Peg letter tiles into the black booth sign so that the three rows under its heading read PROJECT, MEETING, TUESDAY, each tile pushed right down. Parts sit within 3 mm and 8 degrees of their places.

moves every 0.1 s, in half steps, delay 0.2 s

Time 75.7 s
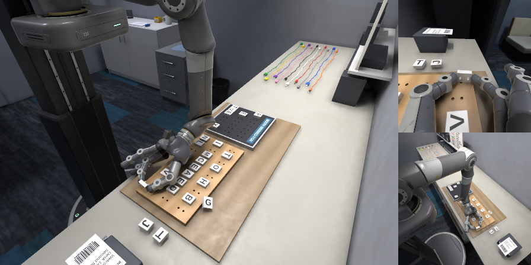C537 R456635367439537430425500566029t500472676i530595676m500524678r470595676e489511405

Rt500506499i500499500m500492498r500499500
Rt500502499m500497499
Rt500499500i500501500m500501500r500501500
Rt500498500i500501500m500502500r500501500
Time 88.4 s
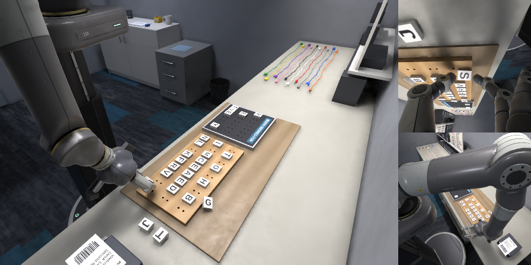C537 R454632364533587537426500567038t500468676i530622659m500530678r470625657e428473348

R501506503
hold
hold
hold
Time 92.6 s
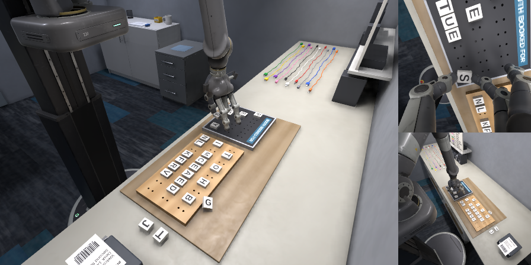C537 R518624453503600504562502422029t500472676i530595676m500525678r470595676e485461453

R521522528498490499500
R509512510
hold
R500500500501500498500
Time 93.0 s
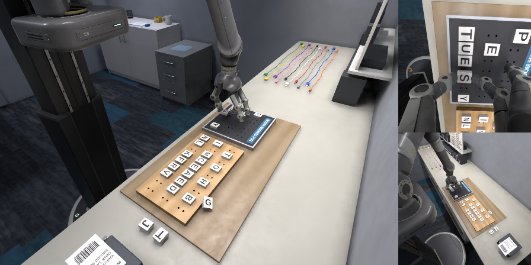C537 R527629464500600500581500441029t500472676i530595676m500525678r470595676e485471467

hold
hold
hold
R499504497
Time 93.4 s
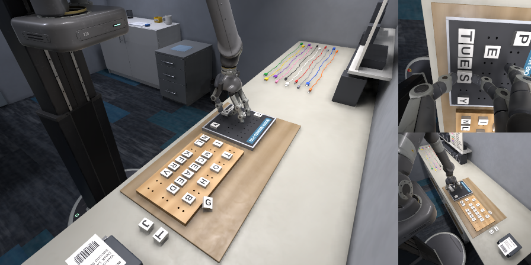C537 R527630465500600500581500441029t500472676i530595676m500525678r470595676e485471467

R498510499
R498512499
R498510499
R498510499
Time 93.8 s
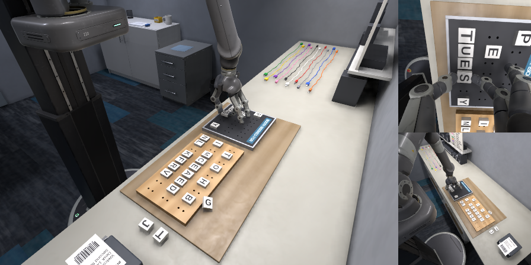C537 R527631465500600500581500441029t500472676i530595676m500525678r470595676e485472467

R500512500
R500512500
R500508500
hold
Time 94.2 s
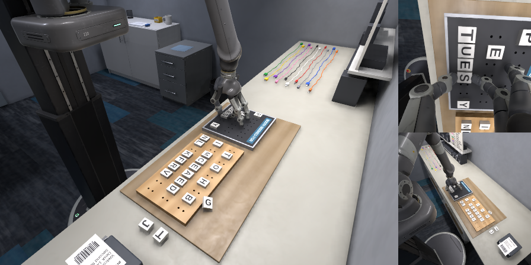C537 R527634465500600500581500441029t500472676i530595676m500525678r470595676e486474467

hold
Rt500505499m500493498r500499500
R500502500498498499500t500501500m500498500r500499500
Rt500499500m500501500r500501500
Rt500498500m500502500r500501500
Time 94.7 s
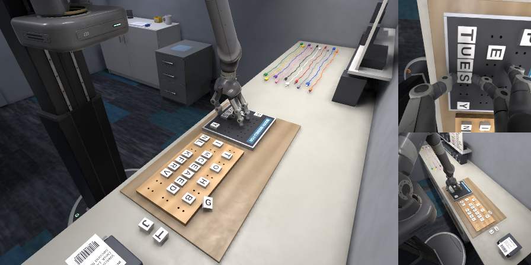C537 R527634465500600500581500441029t500472676i530595676m500525678r470595676e486475466

Rt500496500m500503500
hold
Rm500502500
Rt500497500
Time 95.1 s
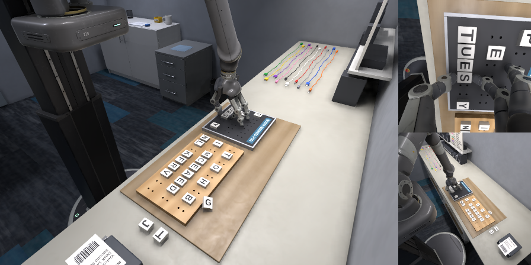C537 R527634465500600500581500442034t500471676i530595676m500527678r470596676e486475467

R498500499
R498492499
R497478497m500501500
R493464484t500500501i500513493r500513493
R483458463t500501500i500520489r500517491
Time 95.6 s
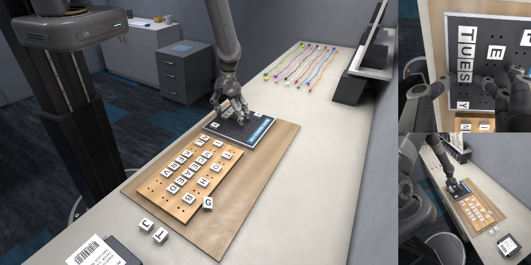C537 R527634465500600500581500442037t500468675i530595676m500529678r470596676e486474467

R466462430t500501500i500520488r500516490
R453472403i500515489r500515489
R446482389501500503500i500510492r500512490
R445488387i500507494r500509493
